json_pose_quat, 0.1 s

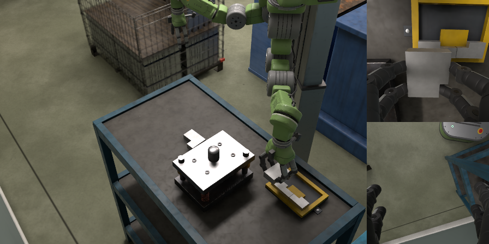R 443 -298 1052, 0 -1 -100, -17 99 -1, 126, tips 18 -74 147, 18 74 147, -18 74 147, -18 -74 147. L 198 647 1073, 0 1 -100, -51 86 0, 52, tips 18 34 146, 18 -34 146, -18 -34 146, -18 22 145. Base. Camera 543 1491 2152, -4 -73 -69, -99 10 -5
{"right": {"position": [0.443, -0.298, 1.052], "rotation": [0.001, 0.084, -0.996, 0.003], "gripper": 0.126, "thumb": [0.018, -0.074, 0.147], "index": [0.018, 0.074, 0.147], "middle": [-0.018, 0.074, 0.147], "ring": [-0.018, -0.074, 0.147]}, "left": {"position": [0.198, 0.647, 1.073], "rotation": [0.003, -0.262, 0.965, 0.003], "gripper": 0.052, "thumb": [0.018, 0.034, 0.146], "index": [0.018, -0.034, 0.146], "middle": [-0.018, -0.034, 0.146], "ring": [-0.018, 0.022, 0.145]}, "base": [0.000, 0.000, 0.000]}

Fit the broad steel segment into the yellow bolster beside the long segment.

{"right": {"position": [0.443, -0.299, 1.052], "rotation": [0.000, 0.084, -0.996, 0.003]}, "left": {"position": [0.156, 0.628, 1.058], "rotation": [-0.002, -0.261, 0.965, -0.001], "gripper": 0.037, "thumb": [0.018, 0.000, 0.133], "index": [0.018, 0.014, 0.124], "middle": [-0.018, 0.014, 0.124], "ring": [-0.018, -0.022, 0.119]}}
